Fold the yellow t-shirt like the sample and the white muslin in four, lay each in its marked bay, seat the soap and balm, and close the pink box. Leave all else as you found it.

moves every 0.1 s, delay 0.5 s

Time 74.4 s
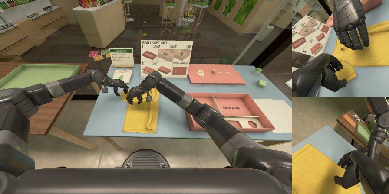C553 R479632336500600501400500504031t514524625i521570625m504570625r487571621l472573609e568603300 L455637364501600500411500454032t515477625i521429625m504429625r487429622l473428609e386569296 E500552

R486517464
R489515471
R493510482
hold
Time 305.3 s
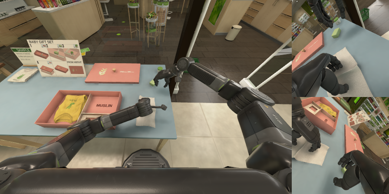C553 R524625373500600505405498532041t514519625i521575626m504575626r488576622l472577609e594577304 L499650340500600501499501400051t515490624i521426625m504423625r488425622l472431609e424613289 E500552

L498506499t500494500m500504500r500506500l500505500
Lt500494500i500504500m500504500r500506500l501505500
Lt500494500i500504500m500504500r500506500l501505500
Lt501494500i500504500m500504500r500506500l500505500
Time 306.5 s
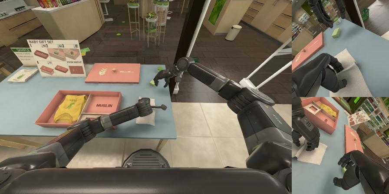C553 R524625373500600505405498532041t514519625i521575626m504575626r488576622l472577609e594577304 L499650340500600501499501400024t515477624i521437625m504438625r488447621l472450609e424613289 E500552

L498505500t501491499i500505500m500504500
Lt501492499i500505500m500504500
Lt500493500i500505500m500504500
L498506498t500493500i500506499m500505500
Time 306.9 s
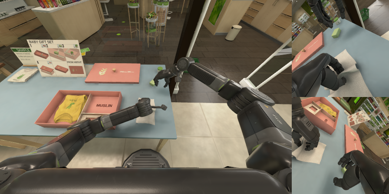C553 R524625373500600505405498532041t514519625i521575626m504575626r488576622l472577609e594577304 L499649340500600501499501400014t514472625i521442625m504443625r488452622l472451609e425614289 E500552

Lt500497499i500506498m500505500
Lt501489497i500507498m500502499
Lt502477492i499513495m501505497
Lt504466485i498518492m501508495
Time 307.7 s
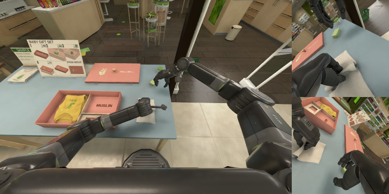C553 R524625373500600505405498532041t514519625i521575626m504575626r488576622l472577609e594577304 L499649340500600501499501400001t515465625i522449626m504450626r488453622l472451609e424613288 E500552

hold
hold
hold
hold
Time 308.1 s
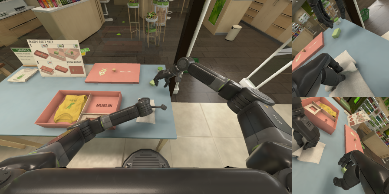C553 R524625373500600505405498532041t514519625i521575626m504575626r488576622l472577609e594577304 L499649340500600501499501400000t515464625i521450625m505449626r488453622l472451609e424614288 E500552

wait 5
L498502498499500500500
L498498498
L499494499
L500490499
L500487499499500500500
L500486499
L500485500
L500485500
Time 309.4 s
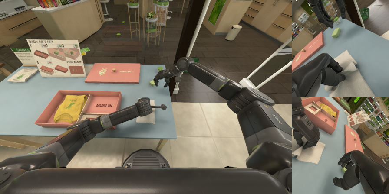C553 R524625373500600505405498532041t514519625i521575626m504575626r488576622l472577609e595577304 L499648339500600500499500400000t515464625i521450625m504449626r488453622l472451609e424613288 E500552

L499484500
L499483500
L500482500
L500482500500501500500
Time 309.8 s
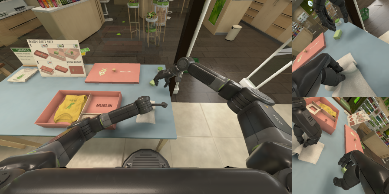C553 R524625373500600505405498532041t514519625i521575626m504575626r488576622l472577609e594577304 L499644339500600499499499400000t515464625i521450625m504449626r488453622l472451609e425612290 E500552

L499483499e500492509
L499483499500502500500
L499484500500503501500
L499485500499503500500
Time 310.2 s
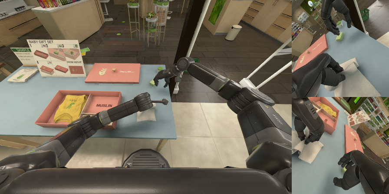C553 R524625373500600505405498532041t514519625i521575626m504575626r488576622l472577609e595577304 L499637339500600500499500400000t515464625i521450625m504449626r488453622l472451609e425611292 E500552

L499485500500503500500
L498486500500503500500
L498487500500503500500
L498488500500503500500
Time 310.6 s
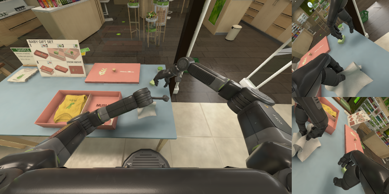C553 R524625373500600505405498532041t514519625i521575626m504575626r488576622l472577609e594577304 L499630339500600500497500400000t515464625i521450625m504449626r488453622l472451609e426608295 E500552

L499489500500503500500
L499491500500503500500
hold
hold
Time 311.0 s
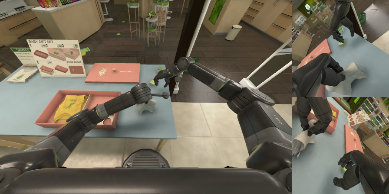C553 R524625373500600505405498532041t514519625i521575626m504575626r488576622l472577609e595577304 L498623340500600499493499400000t515464625i521450625m504449626r488453622l472451609e426606297 E500552

L500500500
hold
hold
L499501499
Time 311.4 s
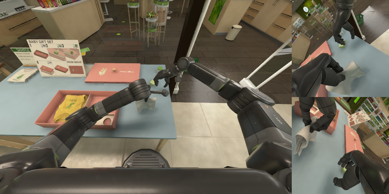C553 R524625373500600505405498532041t514519625i521575626m504575626r488576622l472577609e595577304 L498619340500600499489499401000t515464625i521450625m504449626r488453622l472451609e425604299 E500552

hold
hold
hold
hold
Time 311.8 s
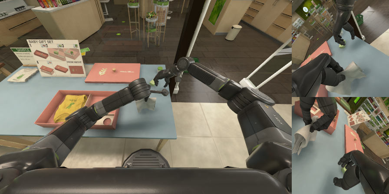C553 R524625373500600505405498532041t514519625i521575626m504575626r488576622l472577609e595577304 L498619340500600499489499401000t515464625i521450625m504449626r488453622l472451609e425604299 E500552

hold
hold
hold
hold
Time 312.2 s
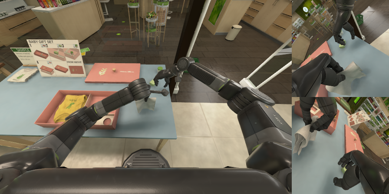C553 R524625373500600505405498532041t514519625i521575626m504575626r488576622l472577609e595577304 L498619340500600499489499401000t515464625i521450625m504449626r488453622l472451609e425604299 E500552

L498500500500505500500
L496499500501510500500
L494498500501513499500
L493498500501513499500
L493498500500513499500
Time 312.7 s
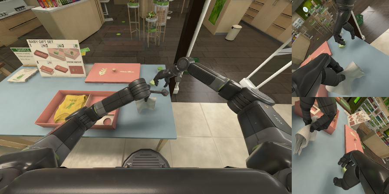C553 R524625373500600505405498532041t514519625i521575626m504575626r488576622l472577609e595577304 L498619340500600499489499401000t515464625i521450625m504449626r488453622l472451609e425604299 E500552

L492499501500514499500
L492499501500514498500
L491499501500515498500
L491499501501515498500e479491496
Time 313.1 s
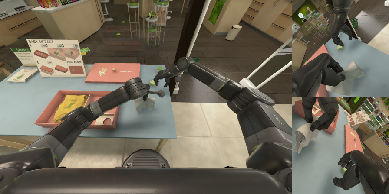C553 R524625373500600505405498532041t514519625i521575626m504575626r488576622l472577609e595577304 L496618340500600500476500403000t515464625i521450625m504449626r488453622l472451609e421603298 E500552

L491499501501515499500
L491500501501516499500
L490500501500516498500
L489500502500517498500
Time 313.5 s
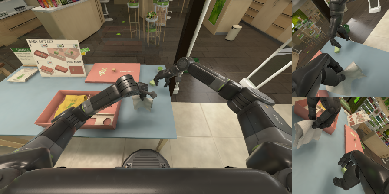C553 R524625373500600505405498532041t514519625i521575626m504575626r488576622l472577609e595577304 L493617341502600500456501410000t514464625i521450625m504449626r488453622l472451609e412601296 E500552

L488500502500519498500
L488500502501520498500
L487500502501520497500
L487500502502520497500
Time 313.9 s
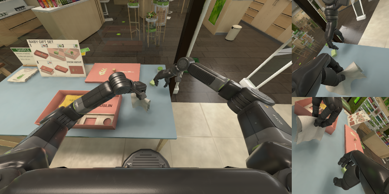C553 R524625373500600505405498532041t514519625i521575626m504575626r488576622l472577609e595577304 L490617341503600501440502420000t514464625i521450625m504449626r488453622l472451609e406598295 E500552

L486500503502520497500
L486501503502520498500
L485501503501519497500
L484500502502518497500
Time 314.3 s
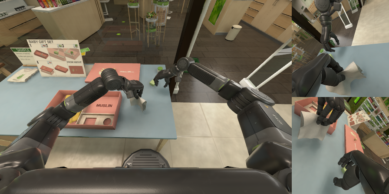C553 R524625373500600505405498532041t514519625i521575626m504575626r488576622l472577609e595577304 L486617342506600500422504438000t514463625i521450625m504449626r488453622l472451609e400595293 E500552

L483500502502517496500
L482501502502516497500
L481501503502516496500
L479501503503516496500
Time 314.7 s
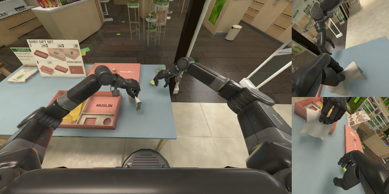C553 R524625373500600505405498532041t514519625i521575626m504575626r488576622l472577609e595577304 L480617344510600500407509464000t514463625i521450625m504449626r488453622l472451609e394592291 E500552

L478502503503515496500
L477502502502513496500
L477502502502511496500
L477502501501507496500
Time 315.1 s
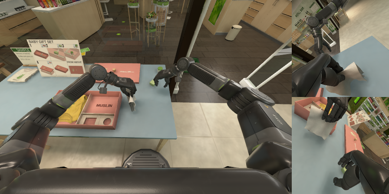C553 R524625373500600505405498532041t514519625i521575626m504575626r488576622l472577609e595577304 L474617345514599500402514483000t514464625i521450625m504449626r488453622l472451609e392591289 E500552

L477503501501504496500
L477504500500502496500
L476504500500501497500
L477505500500501497500
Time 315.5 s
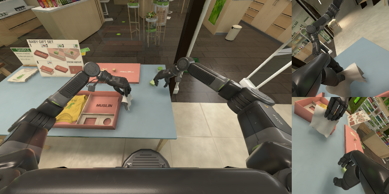C553 R524625373500600505405498532041t514519625i521575626m504575626r488576622l472577609e595577304 L466617346520598500402520503000t513464625i521451625m504449626r488453622l472451609e391591288 E500552

L477506500500501497500
L479507500500500497500t506464483
L480508499500500497500
L482511499500500497500
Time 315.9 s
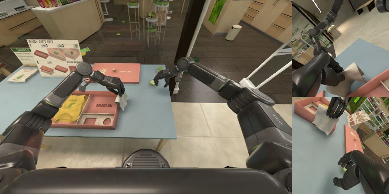C553 R524625373500600505405498532041t514519625i521575626m504575626r488576622l472577609e595577304 L455618347526597500404526509000t513464625i521451625m504449626r488453622l472451609e387591285 E500552

L483512500
L485514499500500498500e497500495
L487514499500500498500e497500496
L492510499500500498500
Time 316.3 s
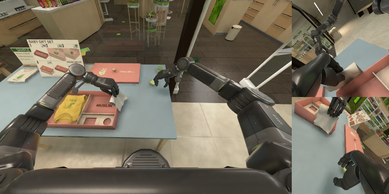C553 R524625373500600505405498532041t514519625i521575626m504575626r488576622l472577609e595577304 L447620347530595500405530509000t513463625i521451625m504448626r488453622l472451609e385591281 E500552

hold
L500501500
hold
L500501499
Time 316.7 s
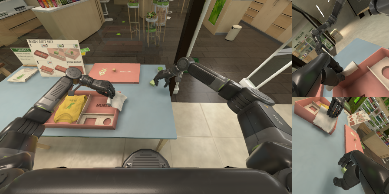C553 R524625373500600505405498532041t514519625i521575626m504575626r488576622l472577609e595577304 L442624347533594500406533509000t513463625i521451625m504448626r488453622l472451609e384592280 E500552

hold
hold
hold
hold
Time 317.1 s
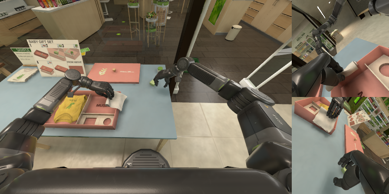C553 R524625373500600505405498532041t514519625i521575626m504575626r488576622l472577609e595577304 L440626347534594500406534509000t513463625i521451625m504448626r488453622l472451609e384592279 E500552

hold
hold
hold
hold
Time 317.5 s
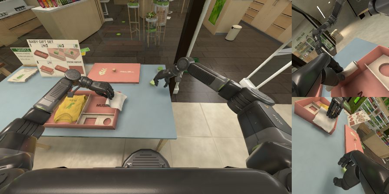C553 R524625373500600505405498532041t514519625i521575626m504575626r488576622l472577609e595577304 L440626347534594500406534509000t513463625i521451625m504448626r488453622l472451609e384592279 E500552

hold
L498503499500500499500
L496506499
L493509499499499499500
L492509499499499498500
L491510499500499498500
L490510499500499498500
L489511499
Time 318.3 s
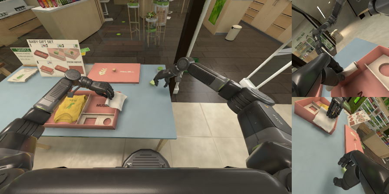C553 R524625373500600505405498532041t514519625i521575626m504575626r488576622l472577609e595577304 L439627347535594500407535509000t513463625i521451625m504448626r488453622l472451609e384592278 E500552

L489512499500500498500
L488512499
L487512500500500498500
L487511500500500498500
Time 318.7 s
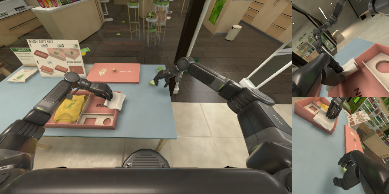C553 R524625373500600505405498532041t514519625i521575626m504575626r488576622l472577609e595577304 L436630347537593500407537508000t513463625i521451625m504448626r488453622l472451609e384593277 E500552

L487512500
L486512499500499499500
L486512499500499499500m501511494
L486511499
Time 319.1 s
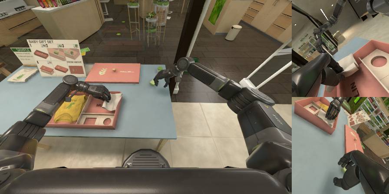C553 R524625373500600505405498532041t514519625i521575626m504575626r488576622l472577609e595577304 L432634347539592500408539507000t513463625i521451625m504448626r488453622l472451609e384594277 E500552

L487510500
L487508500499499500500
L488508500
L489507499
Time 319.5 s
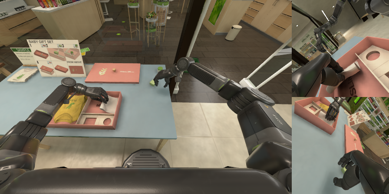C553 R524625373500600505405498532041t514519625i521575626m504575626r488576622l472577609e595577304 L427638347541591500409541507000t513463625i521451625m504448626r488453622l472451609e385595277 E500552

L490507499
L491506500
L492505500
hold
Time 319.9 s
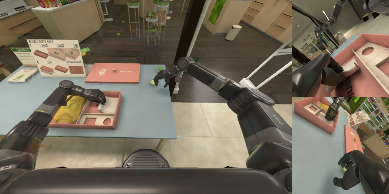C553 R524625373500600505405498532041t514519625i521575626m504575626r488576622l472577609e595577304 L422642347542591500409542506000t513463625i521451625m504448626r488453622l472451609e385595278 E500552

L498502499
hold
hold
hold
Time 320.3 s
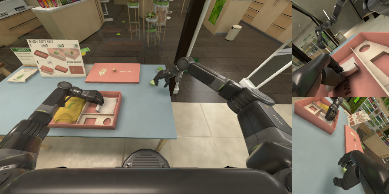C553 R524625373500600505405498532041t514519625i521575626m504575626r488576622l472577609e595577304 L417645347542591500410542505000t513463625i521451625m503448626r488453622l472451609e386595279 E500552

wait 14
L500500499501500500500
Lt504474489i499509496m501504497r499495501l499495501
L499500499t503496497i500493501m500490500r499488501l498487501
Lt502514500i499482501m500482500r500479500l500476500
L499499500t501519500i499479499m500485499r500477501
L499499500i499483499m500487499r501486499l502488499
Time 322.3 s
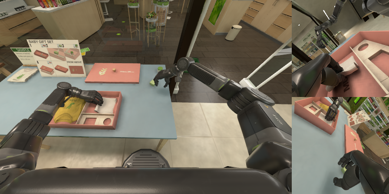C553 R524625373500600505405498532041t514519625i521575626m504575626r488576622l472577609e595577304 L416645347542591499409542505000t513463625i521451625m504448626r488453622l472451609e386595280 E500552

L498499500i500492499m500494499r500494499l501495499
L498500499t500502500m500497500
L498499499
L498499499t500499500
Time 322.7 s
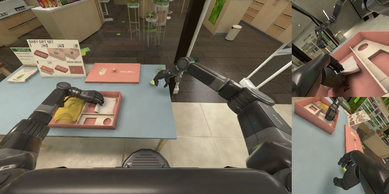C553 R524625373500600505405498532041t514519625i521575626m504575626r488576622l472577609e595577304 L416645347542591500409542506016t515468624i521439626m504435626r487436622l471433610e386595279 E500552

L498498500500500501500
L497498500
L496497499500500502500
L496496499
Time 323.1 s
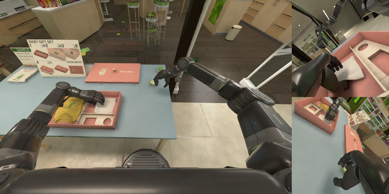C553 R524625373500600505405498532041t514519625i521575626m504575626r488576622l472577609e595577304 L415645347542591500409542506039t515480624i521427625m504427625r487426622l472425609e386595279 E500552

L496493499500500502500
L496491499500500503500
L496488499500500505500
L497487499501500505500e490489496
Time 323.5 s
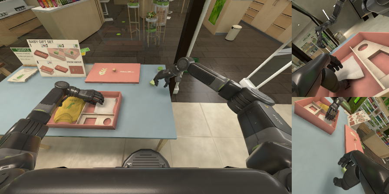C553 R524625373500600505405498532041t514519625i521575626m504575626r488576622l472577609e595577304 L414644347541591500409541506038t515479624i521427625m504426625r487426622l472425609e386594279 E500552

L498485500500500505500e490488497
L498484500500500505500e492490497
L499485499500500505500e493493497
L500485499500500505500
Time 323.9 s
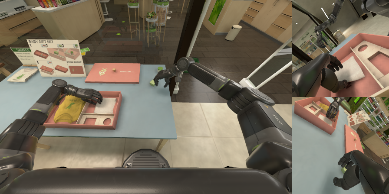C553 R524625373500600505405498532041t514519625i521575626m504575626r488576622l472577609e595577304 L412641347538593500408538505038t515479624i521427625m504426625r487426622l472425609e384593279 E500552

L500491499
hold
hold
hold
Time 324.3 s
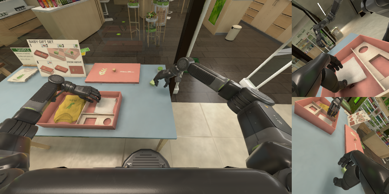C553 R524625373500600505405498532041t514519625i521575626m504575626r488576622l472577609e595577304 L411635347531595500405531506038t515479624i521427625m504426625r487426622l472425609e381589277 E500552

hold
hold
L501500500
hold
hold
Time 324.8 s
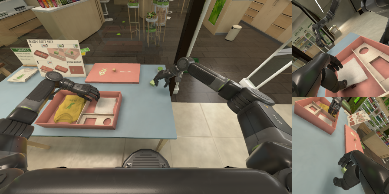C553 R524625373500600505405498532041t514519625i521575626m504575626r488576622l472577609e595577304 L410632347528596500404528506038t515479624i521427625m504426625r487426622l472425609e379587276 E500552

hold
R503496502500502500500t501496500i500504500m500504500r500504500l500504500 L501497499500500501500t500506500i500494500m500494500r500494500l500495500
R507490505500505501500t501490500i500510500m500510500r500510500l500510500 L502493499500500503500t500512500i500489500m500489500r500489500l500488500
R510485507500508501500t500485500i500514500m500515500r500514500l500513499 L502488499500499504500t500516500i500484500m500485500r500486500l500485500
R510484508499509500500t500483500i500516500m500517500r500516500l500514497 L502487499500498504500t500517500i500483500m500484500r500484500l500486498
R511483509499510500500 L502485500500498504500t500515500i500487500m500486500r500486500l500489497
R512482511499511500500i500506499r500506500l500505498 L503485500500498505500i500492500r500491500l500493497
R515481512499512501500 L504484500500497505500
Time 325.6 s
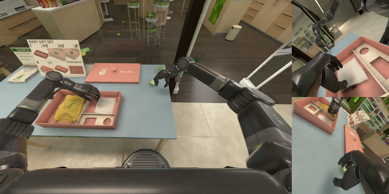C553 R525624373500600505406498533045t515517625i521577626m504577626r488578622l472580610e595577304 L411631347527596500404527505044t515482624i521423625m504423625r487423622l472421609e379587276 E500552

R515481513499513501500 L504483499499496505500
R516480513499513501500 L504482500499495505500
R516481514499514500500e504485501 L506482500499495505500
R517481515500514500500 L507483501499494505500
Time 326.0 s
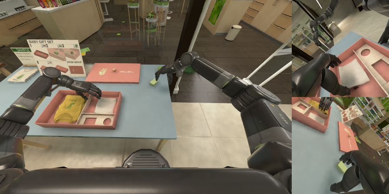C553 R530616378500600504412498547082t515498625i521595626m504596626r488596622l472596607e597573304 L411625347521598500402521503087t515504625i521403625m504403625r487402622l472403606e377584275 E500552

R517482515500515500500 L507483501499493505500
R518483515499515500500 L507483501500492504500
R518483515499515500500 L508483501500492504500
R516485514499514500500 L508485501500492504500
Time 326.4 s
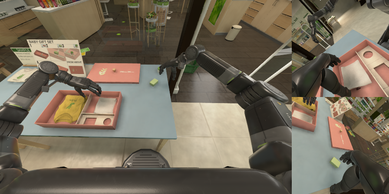C553 R535609382499600503420498560083t515498625i521596625m504596626r488596622l472597606e598570304 L412619347514599500401514498089t515505625i521401625m504402625r487402622l472403606e375582275 E500552

R515486513500513500500 L508486501499492504500
R515488513500513500500 L508487501500492503500
R514489512500512500500 L508488501500492503500
R512491510499510500500 L507490501500493503500
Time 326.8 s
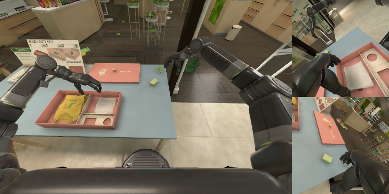C553 R542602389500600501434499575083t515498625i521596625m504596626r488596622l472597606e599565305 L415612348508600500401508488089t515505625i521401625m504402625r487402622l472402606e374579274 E500552

R510493508500509500500 L506492501500494502500e498493501
R506496505500506500500 L504495501500496501500
R503499502
L500500499
